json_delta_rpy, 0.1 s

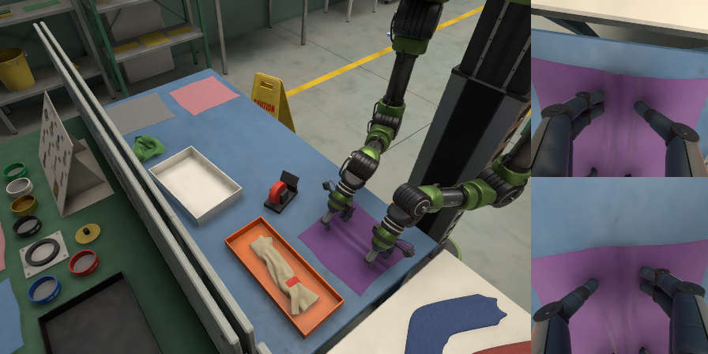R 499 -68 18, 0 0 -100, -100 3 0, 56, tips 0 -38 146, 12 36 147, -12 35 147. L 501 109 20, 0 0 -100, 100 1 0, 40, tips 0 29 145, 12 -28 147, -12 -28 147. Base. Camera 1076 342 944, -40 -57 -72, -79 61 -3

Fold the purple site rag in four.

{"right": {"position": {"x": 0.4, "y": 0.1, "z": -1.0}, "grip": 0.37, "thumb": {"thumb_x": 0.0, "thumb_y": -7.3, "thumb_z": 0.1}, "index": {"index_x": 0.0, "index_y": 7.7, "index_z": 0.2}, "middle": {"middle_x": 0.0, "middle_y": 8.2, "middle_z": 0.1}}, "left": {"position": {"x": 0.0, "y": 0.3, "z": -0.7}, "grip": 0.27, "thumb": {"thumb_x": 0.0, "thumb_y": -3.6, "thumb_z": -1.1}, "index": {"index_x": 0.0, "index_y": 1.9, "index_z": -0.7}, "middle": {"middle_x": 0.0, "middle_y": 2.4, "middle_z": -0.9}}}
